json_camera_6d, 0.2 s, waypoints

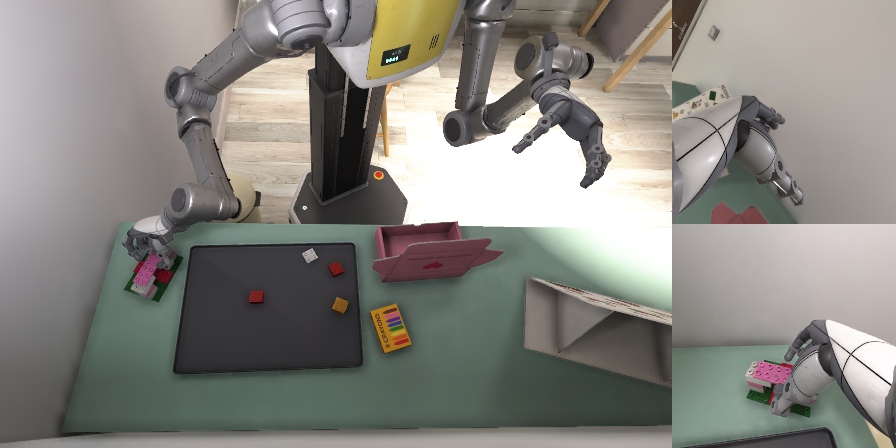R -444 93 887, -21 81 54, -94 -33 13, 25, tips 15 22 122, 17 79 124, 7 47 74, -11 44 67. L 375 -111 638, -55 81 -21, -83 -47 31, 104, tips 9 10 133, 25 -112 135, 6 -113 135, -11 -113 131. Base. Camera 943, 5 -45 -89
{"right": {"position": [-0.444, 0.093, 0.887], "rotation": [-0.283, 0.477, -0.832, -0.935, -0.330, 0.129], "gripper": 0.025, "thumb": [0.015, 0.022, 0.122], "index": [0.017, 0.079, 0.124], "middle": [0.007, 0.047, 0.074], "ring": [-0.011, 0.044, 0.067]}, "left": {"position": [0.375, -0.111, 0.638], "rotation": [-0.147, -0.343, -0.928, -0.825, -0.475, 0.306], "gripper": 0.104, "thumb": [0.009, 0.010, 0.133], "index": [0.025, -0.112, 0.135], "middle": [0.006, -0.113, 0.135], "ring": [-0.011, -0.113, 0.131]}, "base": [0.000, 0.000, 0.000]}

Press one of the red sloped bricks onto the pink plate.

{"right": {"position": [-0.434, 0.089, 0.881], "rotation": [-0.230, 0.495, -0.838, -0.956, -0.276, 0.099], "gripper": 0.025, "thumb": [0.015, 0.022, 0.122], "index": [0.018, 0.080, 0.123], "middle": [0.007, 0.047, 0.079], "ring": [-0.011, 0.044, 0.070]}, "left": {"position": [0.375, -0.111, 0.639], "rotation": [-0.147, -0.344, -0.927, -0.825, -0.474, 0.306], "gripper": 0.104, "thumb": [0.009, 0.010, 0.133], "index": [0.025, -0.112, 0.135], "middle": [0.006, -0.113, 0.135], "ring": [-0.011, -0.113, 0.131]}, "base": [0.000, 0.000, 0.000]}
